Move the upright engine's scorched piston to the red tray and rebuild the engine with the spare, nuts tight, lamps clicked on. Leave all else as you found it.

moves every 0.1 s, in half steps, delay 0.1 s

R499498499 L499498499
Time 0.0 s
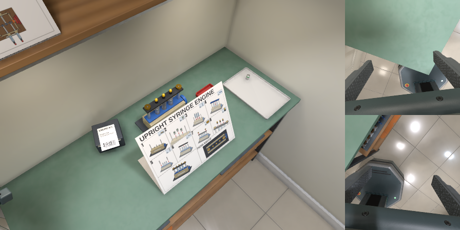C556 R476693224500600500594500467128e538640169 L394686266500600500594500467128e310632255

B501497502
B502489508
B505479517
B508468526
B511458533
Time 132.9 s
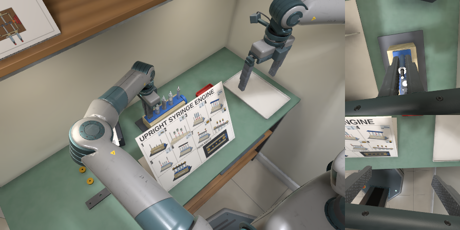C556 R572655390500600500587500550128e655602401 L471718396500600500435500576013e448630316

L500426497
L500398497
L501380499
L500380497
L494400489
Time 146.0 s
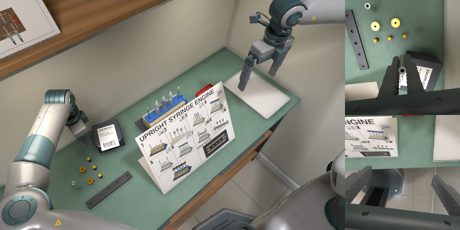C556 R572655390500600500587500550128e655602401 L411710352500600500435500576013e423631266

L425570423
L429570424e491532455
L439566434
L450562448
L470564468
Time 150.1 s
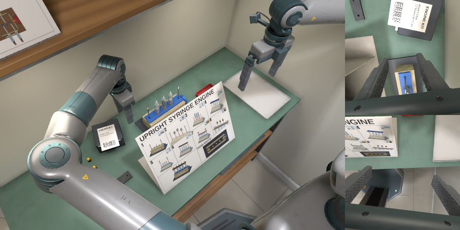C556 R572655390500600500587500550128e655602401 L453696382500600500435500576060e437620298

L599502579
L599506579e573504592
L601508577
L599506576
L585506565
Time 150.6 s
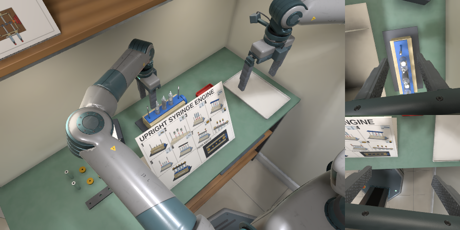C556 R572655390500600500587500550128e655602401 L474696400500600500435500576060e452620318

L564504549
L540504528
L518500513
hold
hold
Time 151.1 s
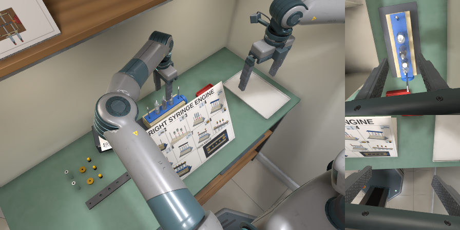C556 R573655390500600500587500550128e655602401 L488698410500600500435500576060e463622329

hold
hold
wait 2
L499514496
L500534497
L500564497
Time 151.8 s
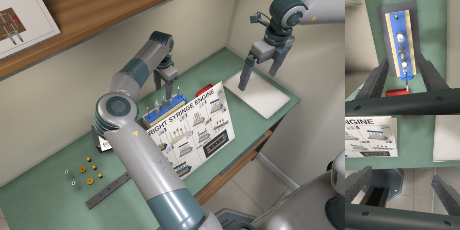C556 R573655390500600500587500550128e655602401 L488699410500600500435500576060e463623329

L500586497
L500600497
L500600497
L500584497
L500562497
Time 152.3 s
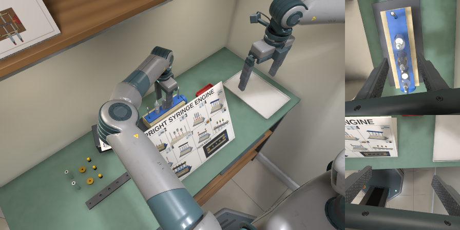C556 R572655390500600500587500550128e655602401 L488718410500600500435500576060e462635331

L500534497
L500514497
hold
L499498496500500500475
hold
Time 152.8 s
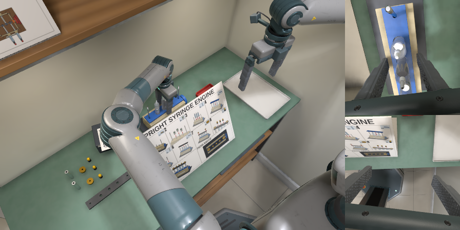C556 R573655390500600500587500550128e655602401 L488725410500600500435500576060e462637331

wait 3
L500498497500500500492
hold
hold
L500482497
L500460497e506478503
L500424497e503456494
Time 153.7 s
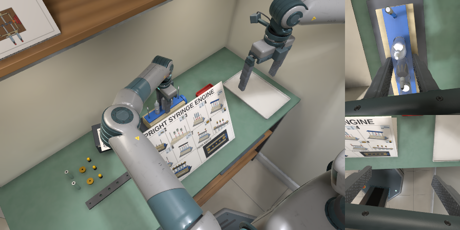C556 R573655390500600500587500550128e655602401 L488724410500600500435500576041e462636331

L500398497e506442494
L500378497
L499376496
L494392492
L486416486
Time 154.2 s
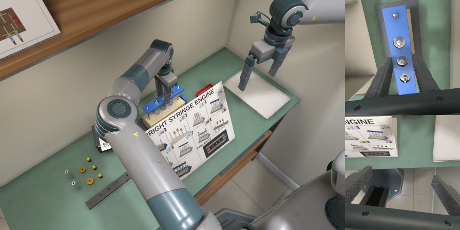C556 R573655390500600500587500550128e655602401 L488701410500600500435500576041e463622328

L469448475
L449472461
L425490442
L406494430
L395496421
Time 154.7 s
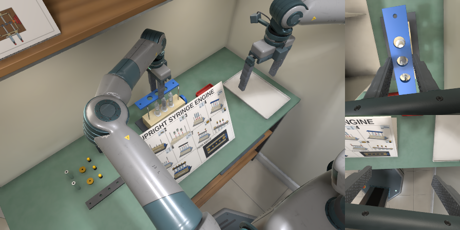C556 R573655390500600500587500550128e655602401 L478692403500600500435500576041e453618319

L392498418
L392498418e437500418
L394498420
L394498420
L394498420
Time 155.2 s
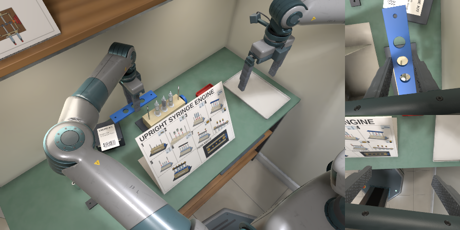C556 R572655390500600500587500550128e655602401 L454692386500600500435500576041e439618300

L392498418
L392498418
L396500417e464510422
L405504411e467510420
L423516401e467514411
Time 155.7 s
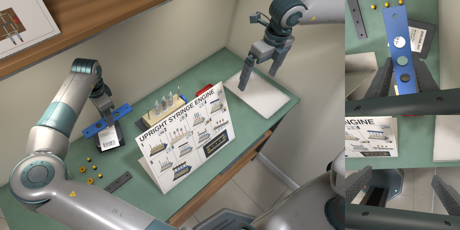C556 R572655390500600500587500550128e655602401 L430692368500600500435500576041e429621281

L444528391
L477540384
L507550385
L533556390
L550560395
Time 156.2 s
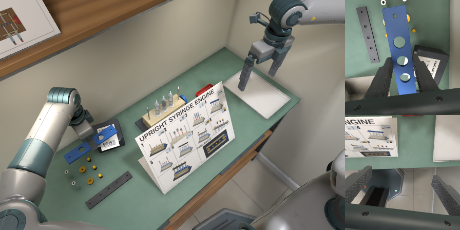C556 R572655390500600500587500550128e655602401 L423700345500600500435499576041e423626257

L560562399e491528415
L563562399e494530418
L563562399e497530418
L563560399e500534424
L560562405e503534432
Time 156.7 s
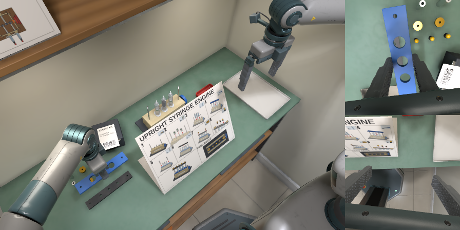C556 R572655390500600500587500550128e655602401 L434713325499600500435499576041e421632241

L556562415e504534442
L545570432e503532455
L532580453e501530482
L518590473e497526500
L508590489
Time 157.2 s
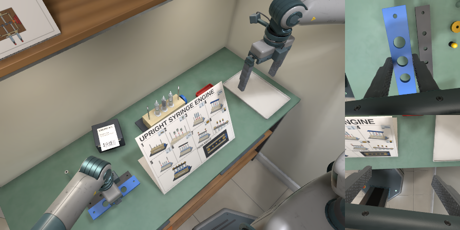C556 R572655390500600500587500550128e655602401 L444728308500600500435500576041e422639229

L504572496
L501548499
L503522500
L501508499
hold
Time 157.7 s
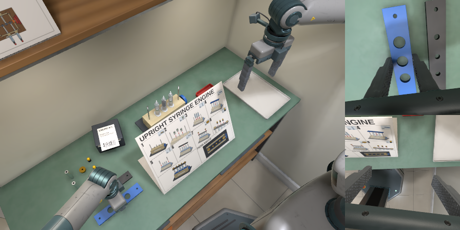C556 R572655390500600500587500550128e655602401 L445743306500600500435500576041e421643231

hold
hold
L501502499500500500519
hold
hold
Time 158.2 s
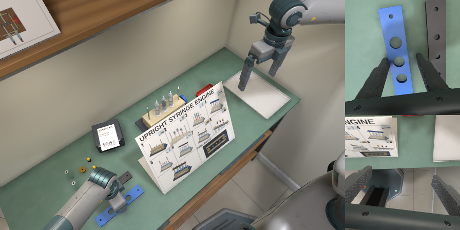C556 R572655390500600500587500550128e655602401 L445743306500600500435500576060e421643231

hold
L503486500
L503470500
L503442500
L501410499
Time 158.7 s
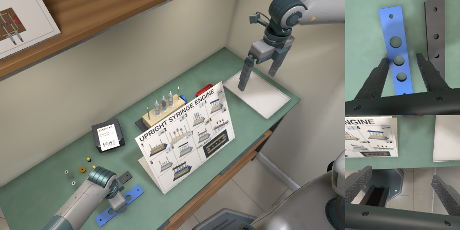C556 R572655390500600500587500550128e655602401 L445741306500600500435500576060e421643231

L501388504
L500384514e503462500
L500394537500500500482e499458527
L497410562e496456561
L495424588e495454588
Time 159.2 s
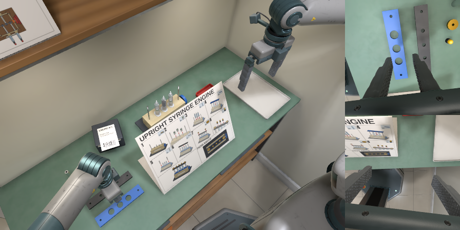C556 R572655390500600500587500550128e655602401 L445718310500600501435500576042e422637228

L493432606
L492434616
L492434619
L496438620
L503442622e520460619
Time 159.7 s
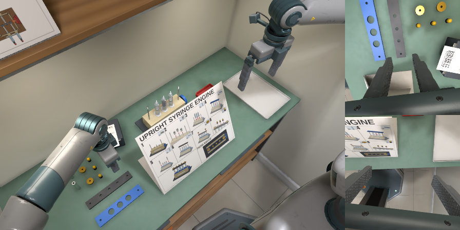C556 R572655390500600500587500550128e655602401 L442702337500600500435501576042e422626255

L516448623e527462623
L529456624e534466627
L544466623e539476623
L560480619e544484623
L571492613e550492623
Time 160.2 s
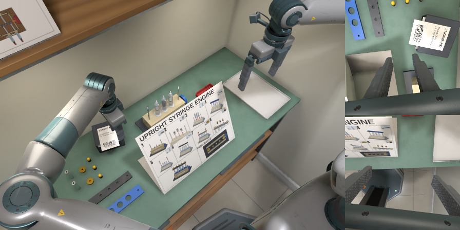C556 R572655390500600500587500550128e655602401 L449694364500600499435501576042e430619281

L582500607e554498619
L590506603e560502616
L591508601
L591510599
L591508599
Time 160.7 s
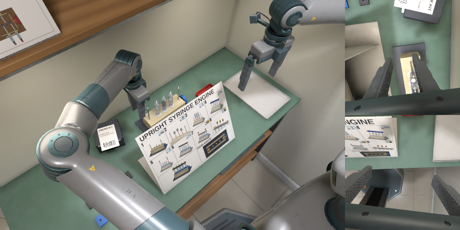C556 R572655390500600500587500550128e655602401 L468695387500600499435501576042e443619306

L591508599
L590510597
L580508585
L561506563
L537502539
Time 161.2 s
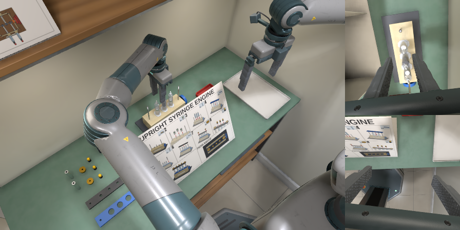C556 R573655390500600500587500550128e655602401 L486697407500600499435501576042e460622326

L518500518
hold
hold
hold
hold
hold
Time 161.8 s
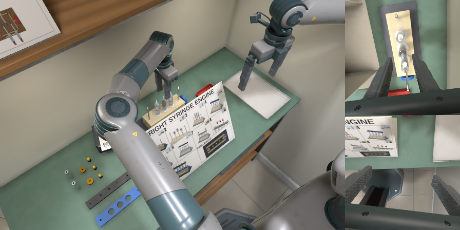C556 R573655390500600500587500550128e655602401 L488698410500600500435500576042e463623329

hold
L497512497
L497532497
L497560497e501532510
L500578497
L500574497
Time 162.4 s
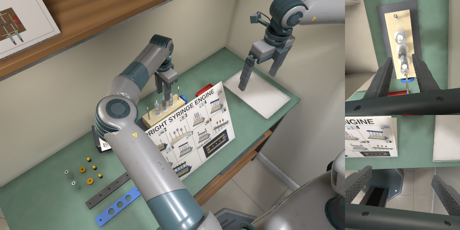C556 R573655390500600500587500550128e655602401 L488703410500600500435500576042e463625329

L500560497
L500532497
hold
hold
L500498497500500500473
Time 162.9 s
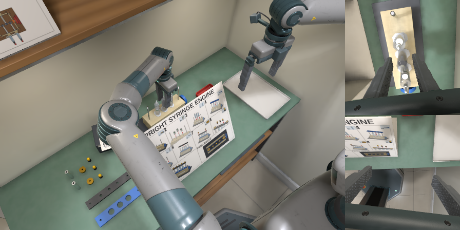C556 R573655390500600500587500550128e655602401 L488715410500600500435500576042e462631330

hold
hold
hold
L500496497
L500484497500500500492
L500468497
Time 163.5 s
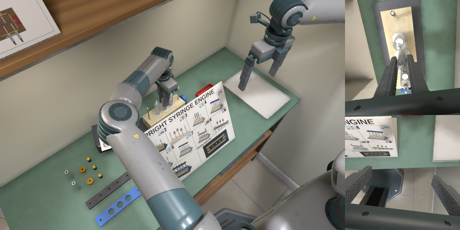C556 R573655390500600500587500550128e655602401 L488714410500600500435500576021e462631330

L500440497
L499422496
L499424496
L499442496
L500468497
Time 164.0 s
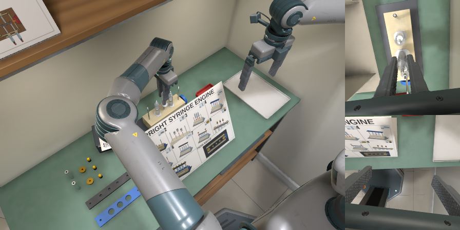C556 R573655390500600500587500550128e655602401 L488702410500600500435500576021e463624329

hold
L500494497
hold
hold
L500498497
hold
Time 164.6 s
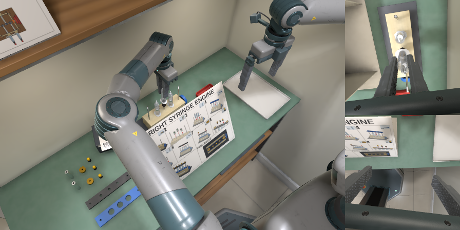C556 R573655390500600500587500550128e655602401 L488699410500600500435500576021e463623329

hold
L500482497
R499498499500500500460 L500462497
R487502507500502500460 L500432497
R473508521500504500460 L499416493
R446516545500508500460 L489420486
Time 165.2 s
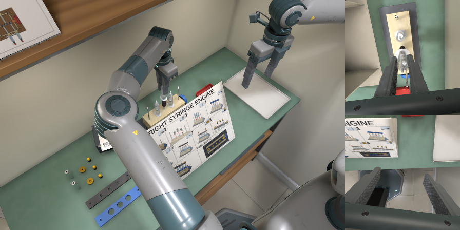C556 R571656392500600500587500549082e654602402 L488689410500600500435500576021e464618328

R425524567500510500460 L476440476
R410528580500514500485e414516519 L453464459e467478465
R403532584503516500500e407514515 L435486444e447486448
R399536580503522500500e401516512 L416496425
R397540570504528501500e395518509 L406500416
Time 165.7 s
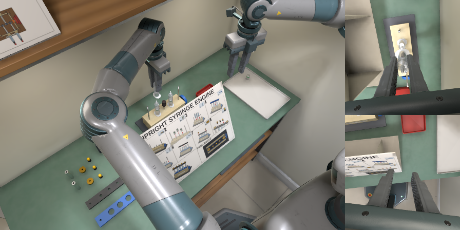C556 R552662409501600499592500540038e636605405 L478682402500600500435500576021e455613318

R397548550504536501500 L401500410
R398552532504540501500 L399500411
R402556516501544501500 L401502410
R408554507501546501500 L401502410
R411554505501546501500 L401502410
